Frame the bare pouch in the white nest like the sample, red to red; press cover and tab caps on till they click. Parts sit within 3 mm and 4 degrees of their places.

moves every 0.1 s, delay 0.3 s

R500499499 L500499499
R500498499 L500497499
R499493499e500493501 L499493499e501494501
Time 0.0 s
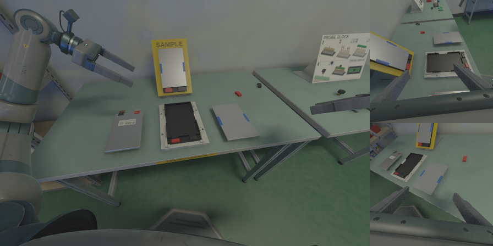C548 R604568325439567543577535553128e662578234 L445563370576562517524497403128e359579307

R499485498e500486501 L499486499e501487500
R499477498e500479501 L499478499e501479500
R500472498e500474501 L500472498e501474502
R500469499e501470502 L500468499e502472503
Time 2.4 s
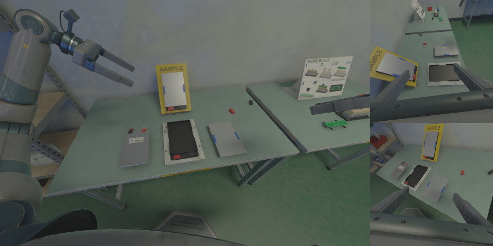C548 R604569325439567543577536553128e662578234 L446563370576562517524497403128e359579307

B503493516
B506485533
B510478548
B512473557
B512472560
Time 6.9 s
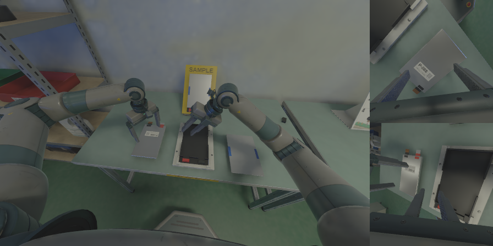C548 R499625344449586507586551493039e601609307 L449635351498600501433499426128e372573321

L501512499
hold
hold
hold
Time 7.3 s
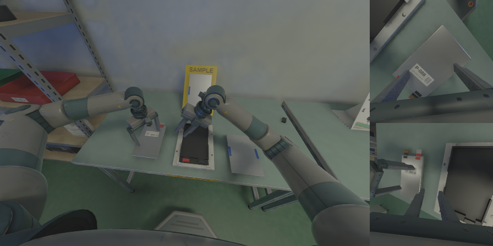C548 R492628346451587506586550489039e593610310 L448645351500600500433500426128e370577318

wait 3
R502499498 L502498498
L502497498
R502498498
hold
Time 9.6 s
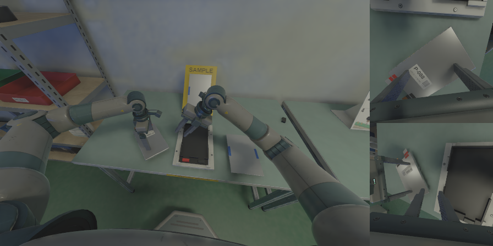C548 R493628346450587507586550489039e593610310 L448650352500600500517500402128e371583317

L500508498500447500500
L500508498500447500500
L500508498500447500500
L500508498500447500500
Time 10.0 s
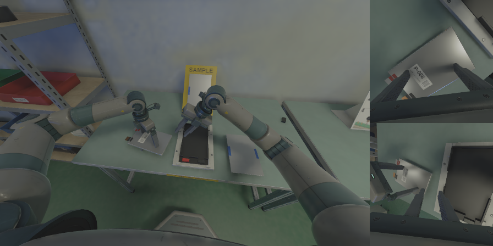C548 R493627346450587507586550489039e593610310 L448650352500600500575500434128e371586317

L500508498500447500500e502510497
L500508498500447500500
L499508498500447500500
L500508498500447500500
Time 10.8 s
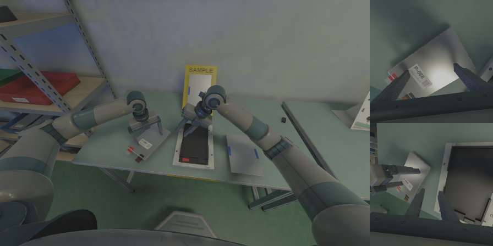C548 R493627346450587507586550489039e593610310 L448650352500600500582500557128e373592315

L500479498e500488506
L501478498e499484507
R501499498 L501486498e501488506
hold
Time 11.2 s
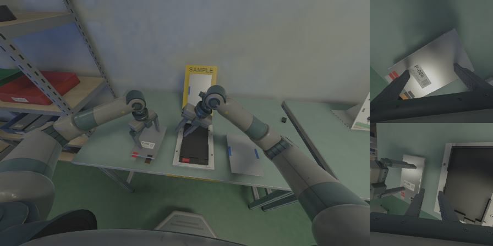C548 R493627346450587507586550489039e593610309 L448647351500600500555500583128e373594314

hold
hold
hold
R499500499 L499496499500502499460
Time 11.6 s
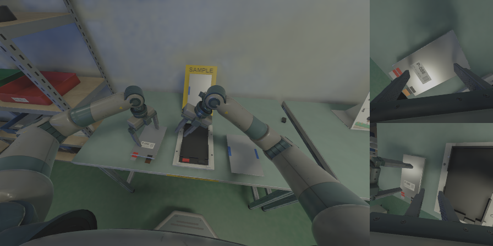C548 R493627346450587507586550489039e593610310 L448643351500600500555500584128e373590316

R496502499500501500500 L498493499500506498460
R490504500 L495488500500513495460
R484506500500501500500 L492486501500519492460
R477509501500502500500 L488486502500527488460
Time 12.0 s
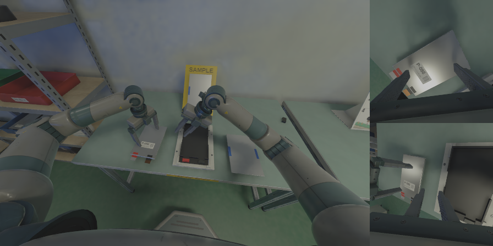C548 R492628346450587507586550489039e593610310 L448642351500600500556500583114e373590315

R472512501500503500500 L486489502501533485473
R468513501 L484493503503537482500
R467513502500503500500 L483499503505539481500
R466510502500503501500 L482507503508540480500
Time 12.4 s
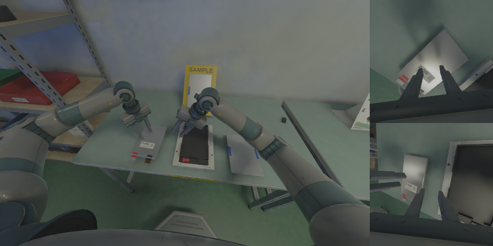C548 R486631346451587507586550487039e589611310 L445638352511599498575493565040e367587312

R466508502500503501500 L482512503510540479500
R468513502500503501500 L483511503512537480500
R470522502 L485509503512532482500
R479531502501502500500 L492516501509522487500
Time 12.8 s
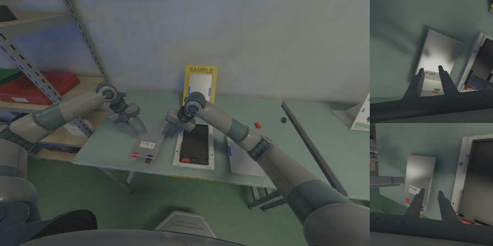C548 R474635347451587508585550484039e579614312 L438639353532594493593470522041e357584301

R488534501 L498525500
R495528500 L503525499502504498500
R498519499 L504518498
R500509499 L502510498
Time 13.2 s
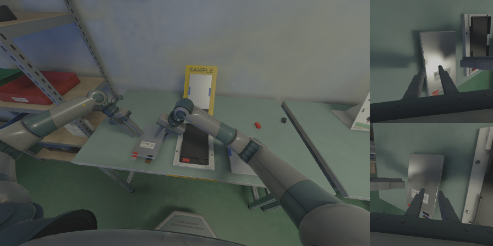C548 R464644349451587510585550482039e570617312 L434644355548587490586451484041e352586293

hold
R501500499
hold
hold
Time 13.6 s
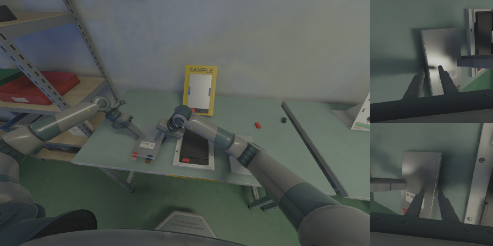C548 R463651349451587510585550482039e569620309 L434651354549587490585450482041e353589292

R499499499 L503498499
R497498500 L505498498
R494498500 L507498498
R493498501 L508498498
R493497500 L508497498
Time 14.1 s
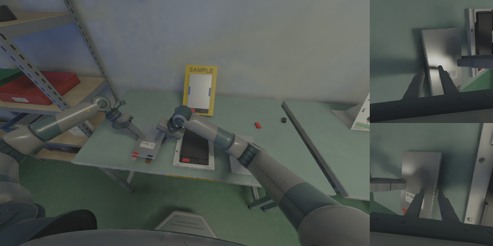C548 R463651349451587510585550482039e569621309 L434651355549587490585450483041e353589292

R495493501 L508493498501500500500
R495482500 L509483498
R499473500 L513473497
R514472499501499502500e510493504 L527473496500500498500
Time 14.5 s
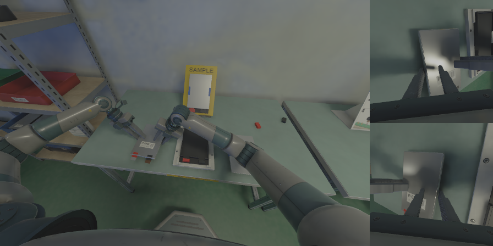C548 R461651349452587510585549482041e567620309 L436651354548587490585451483042e353589292

R532478500501498503500e526497499 L544479496500499498500
R548488501 L560489497
R556494501500498503500 L569495498499499497500
R559498501500498502500 L572499497499498497500
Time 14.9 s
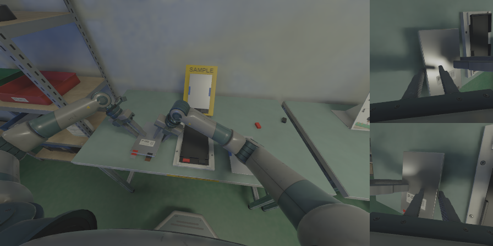C548 R463645349453588510586548482041e568617311 L439644354547588491586452483043e354587294

R559499500501497502500 L572499497e538518533
R558499500501497503500 L571499496500498497500e541518532
R559499500 L571499496
R559499500501498503500 L572499497500498497500
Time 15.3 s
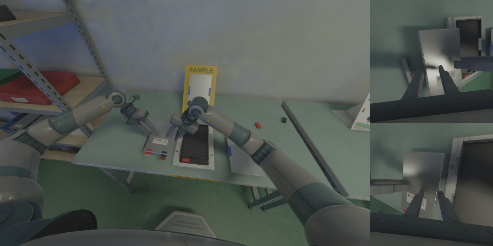C548 R483643350453588508586548484041e584617308 L458643354547588492587453485043e363593304

R558500500501498502500 L570499497
R551499501501498502500 L564498497499499497500
R542499500501498502500 L555498497499499497500
R528498500 L541498497500499497500
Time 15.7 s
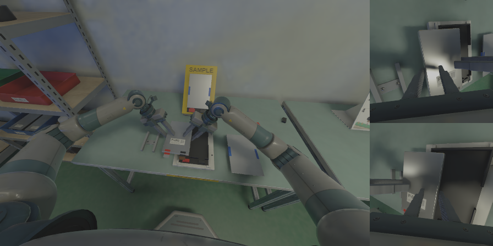C548 R506644350452587507586549487041e603615301 L481644354547588494587453487043e378599315

R516498499 L529497497
R505497499 L518496497
hold
hold
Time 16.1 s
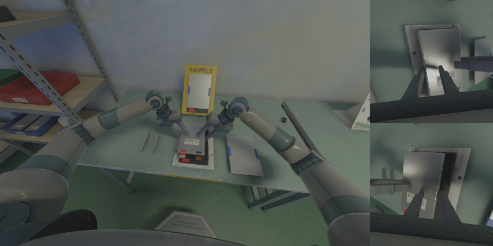C548 R523644351452588506587548489041e615613293 L498645354547588494588453489043e391602322

hold
R494498497499499501500 L507499496498500495500
R495499496498499499500 L507502494497500493500
R494501496498499499500 L507504494497500493500
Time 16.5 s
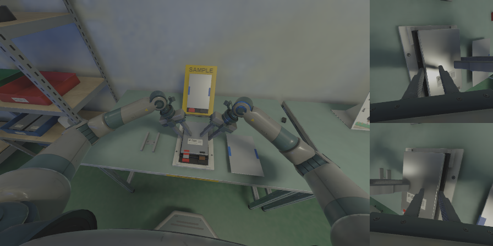C548 R526644351452588506587548489041e618612292 L501644354547588495588453489043e394603324

R494502497498500499500 L507504495498500493500
R494502497 L507502496
R493500498 L506500497
R492499500 L505498499
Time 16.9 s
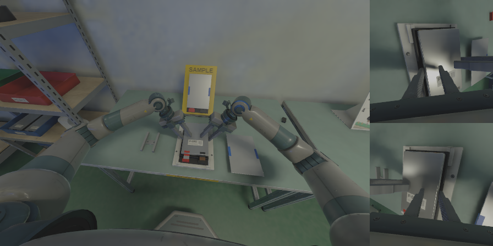C548 R527645350455589503589545488041e617612294 L502646353550586492586449491043e393605322

R491498502 L504498501
R491498503 L504497502
R491498503 L504497501
R492499501501500504500 L505497500500500498500
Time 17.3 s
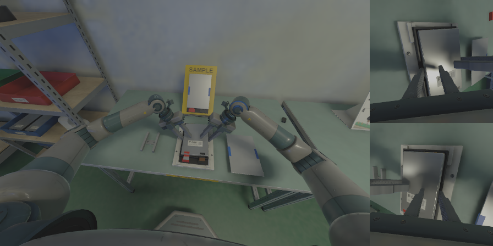C548 R526646350457590502589543487041e616612294 L501648353552585492585448491043e392606321

R492500500502500504500 L505498499501501499500
R493502499503500505500 L506499498502501500500
R494503499504499506500 L507500498503500500500
R494503499503499506500 L507500498503500500500
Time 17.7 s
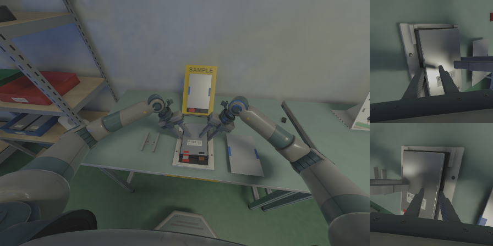C548 R526647351456590503589544487041e615612295 L501648354551586492585448491042e392606321

R494502499503500505500 L507499497502500500500
R496501498502500504500 L506499497
R497500498501500504500 L504499497
R499500498 L502499497
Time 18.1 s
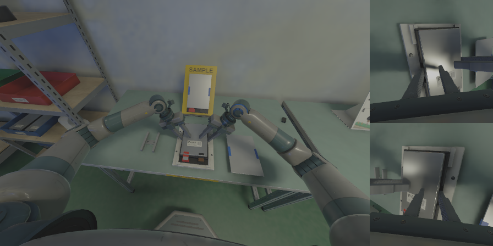C548 R526649351453588505587547489041e617614292 L501649354548587494587452490043e393606321

R501501497 L500500498
R502501497 L499500498
R504501497 L497500498
R506500497 L495499499
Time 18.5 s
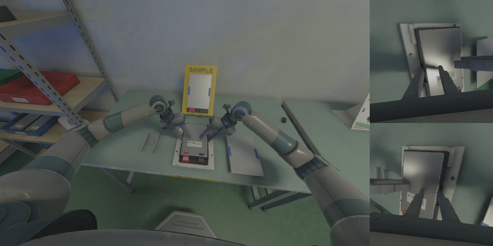C548 R526650351451587506586549490040e618615290 L501650354548588495587452489041e393606322

R508499497 L493498499
R509497498 L492496500
R509495498 L492495500
hold
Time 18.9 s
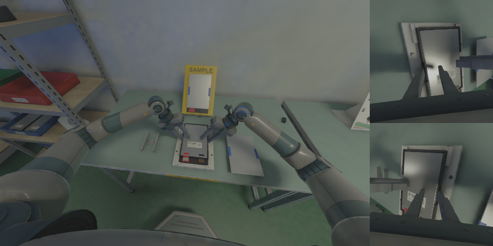C548 R527650350450586506586550490039e619615289 L500650354549587495586451489041e392606321

L497497499
hold
hold
L500499499
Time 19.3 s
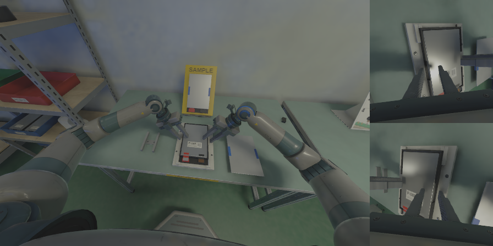C548 R530649350450586506586551490039e621614288 L497649354549587495586451489041e389605320

hold
hold
L499500499
R499499499
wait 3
R502493499500500500474 L498493499500500500473
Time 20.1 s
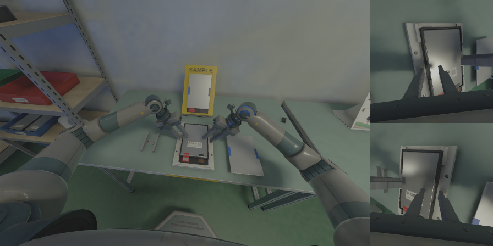C548 R530649350450586506586551490039e621614288 L497649354549587495586451489041e389605320

R505485498 L496485499
R514473496 L498473496498499499500
R524467492500500502500 L505466490496496497500
R542469487501500505500 L523468480491492494500
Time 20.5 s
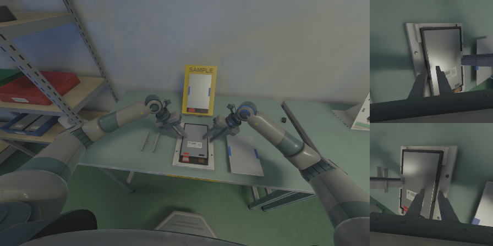C548 R530648350450586506586551489022e621614288 L496648354549587495586451489014e389605320

R556477481501500509500 L542476470488489491500
R567487477501500510500 L557485466487489490500
R570493475501500511500 L562492466490490489500
R570496475501500511500 L565495471495494489500
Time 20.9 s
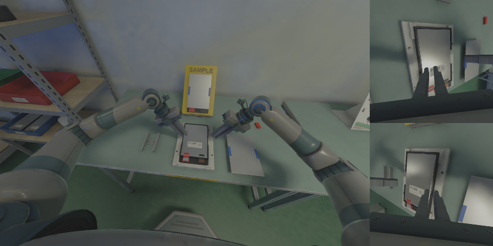C548 R541637347447584507584553490013e629609285 L501637350554584492584446499014e389602321

R570497476501500511500e534484439 L566498475499498490500e543522504
R570497476501500511500 L568498482505503490500
R568498477501500511500 L568499486509507490500
R560504479501500509500 L562505490511509490500
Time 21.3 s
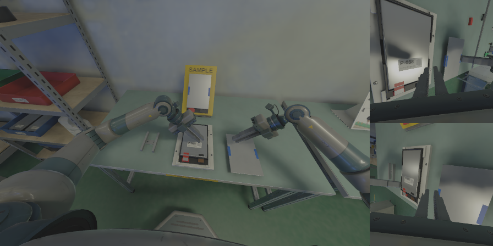C548 R565635339436576508576565490013e645603263 L523634339565575490576436513014e400610322

R550510482501499507500 L552511494511509491500
R534513487501499505500 L536514497508507493500
R521511492500500503500 L521511499506505495500
R509506496 L509507499
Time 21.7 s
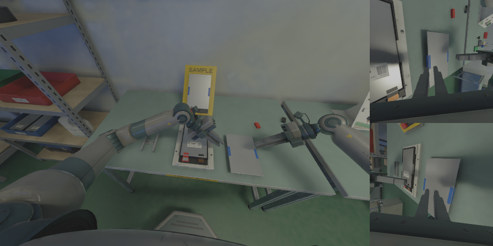C548 R589636331426567510567574491013e655596243 L546636334573568491569427501014e417617325

R503502498
hold
L499499500
hold
